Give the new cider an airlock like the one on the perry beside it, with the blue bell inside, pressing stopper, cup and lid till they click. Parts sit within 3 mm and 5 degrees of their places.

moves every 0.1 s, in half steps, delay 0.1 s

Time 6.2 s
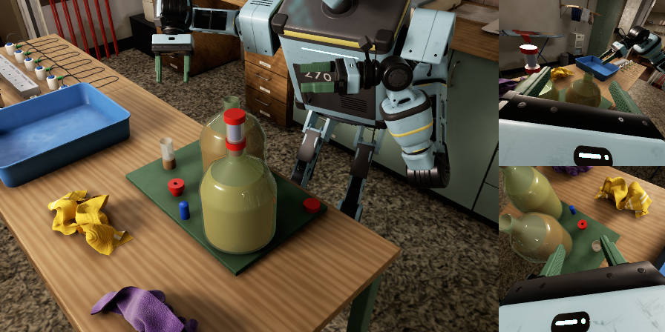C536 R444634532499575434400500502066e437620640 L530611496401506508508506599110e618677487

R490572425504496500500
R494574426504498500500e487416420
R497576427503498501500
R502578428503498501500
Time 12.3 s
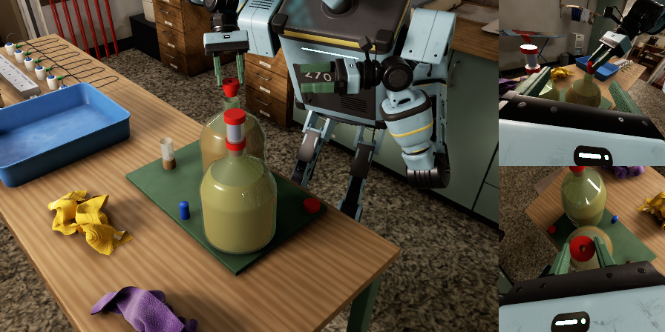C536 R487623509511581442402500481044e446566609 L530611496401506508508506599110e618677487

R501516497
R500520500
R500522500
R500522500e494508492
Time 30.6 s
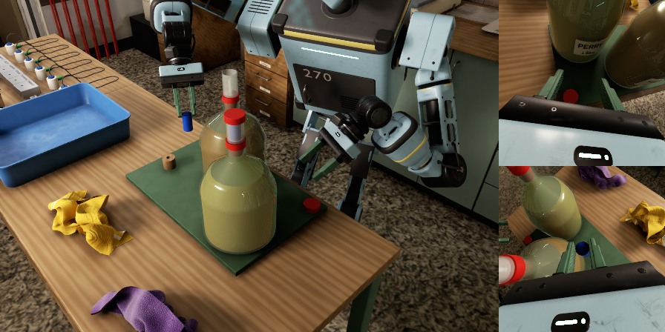C536 R459637501513574434402500482025e438579611 L536670478429565475465497593066e634685497

R532418560501506502500e511504561 L514566498507486477500
R541418551500506500500e516492550 L508542498504490485500
R552420546502506499500 L504518500
R563424537502506499500
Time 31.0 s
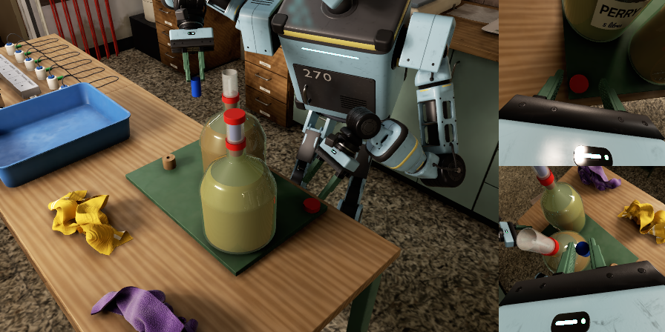C536 R466619514509574433401500486025e441579625 L540685477444577471454500589066e634686499

R571428529500506500500 L500500500
R569436521500504500500
R560448514500502500500
R541466507499502498500
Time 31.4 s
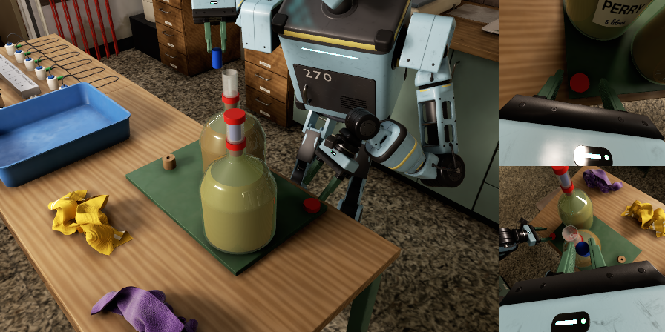C536 R480603521506574433400499491025e449569629 L540685477444578471454500589066e634687500

R517486503
R503498501500500500500
hold
hold
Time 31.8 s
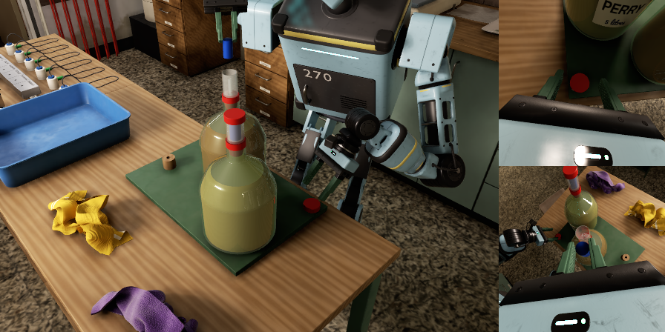C536 R486599522505574433400500492025e452566629 L540685477444578471454500589066e634687500

hold
hold
hold
R503500472 L496528500
R503500446 L493554499
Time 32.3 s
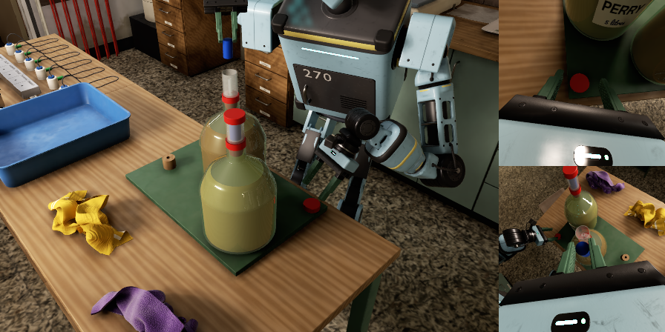C536 R486599522505574433400500492025e452566629 L540686477444578471454500589066e634687500

R505504440 L497554497
R504504452 L498538501
R502508471 L499522503
R500512487 L501512502
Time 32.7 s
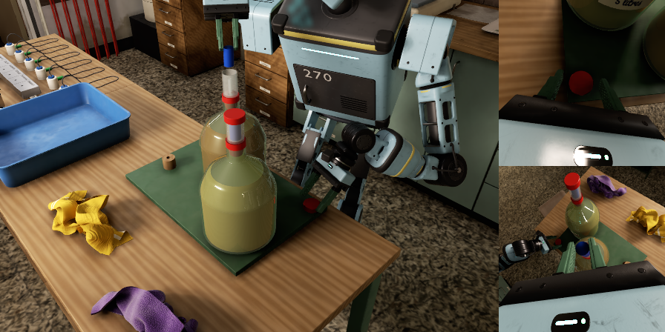C536 R487599511505575434400500492025e455559619 L539696477444578471454500589066e637689504

R500514496 L500506500
R499518498
R499526498
R500534500
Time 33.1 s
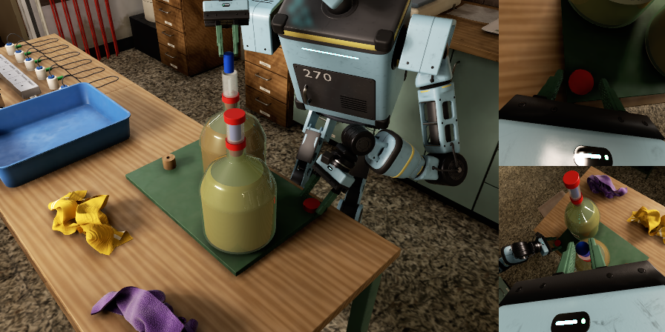C536 R487603509505574433400500492025e455558617 L539698477444578471454500589066e638689505

R501538502
R501536502
R500526500
R500516500
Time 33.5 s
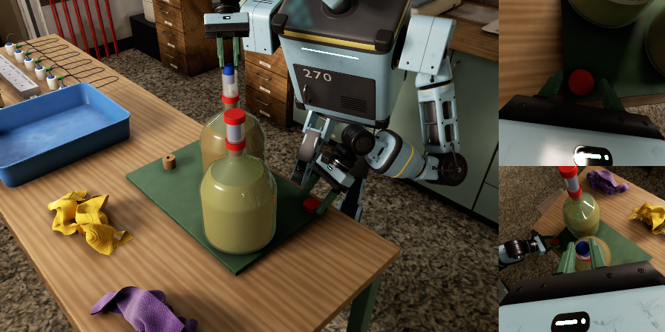C536 R487611509505574433400500492025e455558616 L539697477444578471454500589066e638689505

R500506500
hold
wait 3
R500500500500500500510 L500500500500500500460
R500500500500500500509 L500500500500500500460
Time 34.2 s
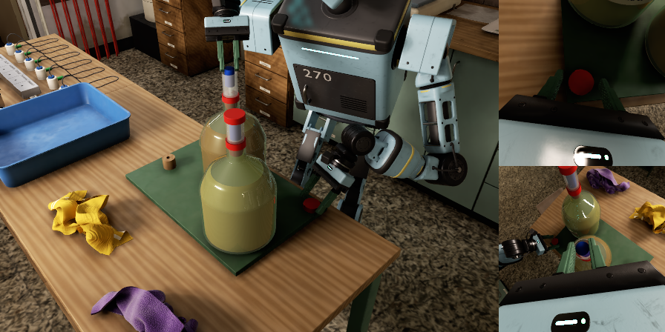C536 R487612509505574433400500492025e455558616 L539697477444578471454500589066e638689505

L500500500500500500460
L500500500500500500460
L500500500500500500490
L500500500500500500490
